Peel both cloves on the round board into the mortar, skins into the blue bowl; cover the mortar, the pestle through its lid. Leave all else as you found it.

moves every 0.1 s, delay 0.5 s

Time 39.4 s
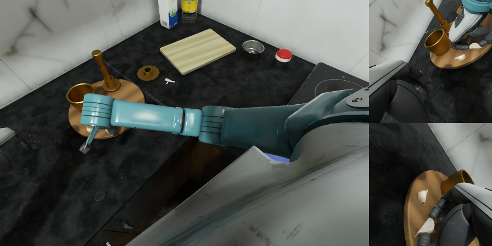C557 R432628330510598514419500559019t517519606i518562607m506544575e520591309 L401604293500600500519500402050t515486624i521421625m504421625e391579202 E463557

Rt500503500i500498500m500500497
Rm500500497
Rm500500497
Rm500500497
Rm500500497
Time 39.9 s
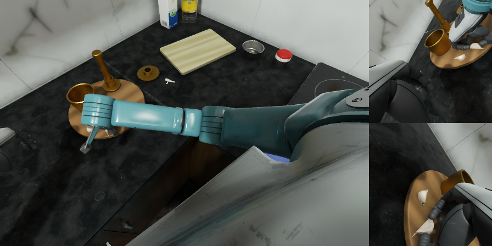C557 R432628330510598514419500559017t517519606i518559607m506544574e520591309 L401604293500600500519500402050t515486624i521421625m504421625e390579202 E463557

hold
hold
R501498502494500503500
R502494504487499507500
R504493506480498512500t500503499i501496498
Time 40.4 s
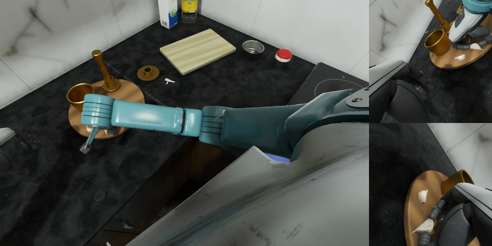C557 R432628330510598514419500559016t517521607i518560608m506544569e520591309 L401604293500600500519500402050t515486624i521421625m504421625e390579202 E463557

R505495507474497516500e525501512
R505497509472497518500t500502500i500499501m500500508e525500512
R503499507481498512500t501505501i500497502
hold
Rt501505500i501495500
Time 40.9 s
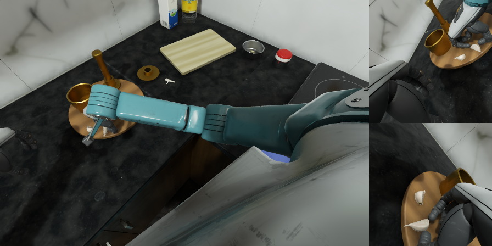C557 R433626331501600498418502558013t517523606i519557607m506544567e524592310 L401604293500600500519500402050t515486624i521421625m504421625e391579202 E463557

Rt500506499
Rt500506499
Rt500504500i499506500
R500495499501496500500t500497500i498514500
R500490498503492500500t500492501i498516500
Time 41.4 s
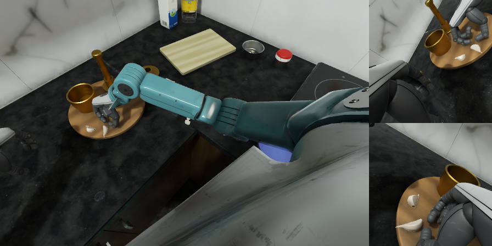C557 R434625332485595471416503554005t518529607i519553608m506544574e531592314 L401604293500600500519500402050t515486624i521421625m504421625e391579202 E463557

R499489497507484499500
R499492496510476499500t499495500i499505500
R499494495511472499500
R499495495511471499500
R499495495511471499500
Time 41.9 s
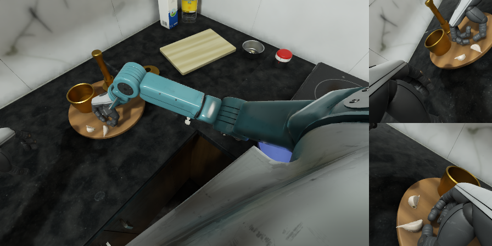C557 R434623332486595472413502550009t518530607i518564608m506544574e530591315 L401604293500600500519500402050t515486624i521421625m504421625e390579202 E463557

R499496494511471499500
R500497495510474499500
R500497496508478499500
R500497498505486500500
hold
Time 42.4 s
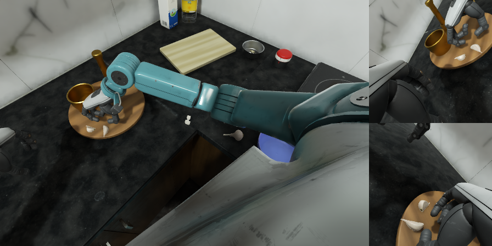C557 R433620330497599488400498504016t517525607i517568608m506544574e528584321 L401604293500600500519500402050t515486624i521421625m504421625e390579202 E463557

R500500500
hold
hold
R500501499
R500503499
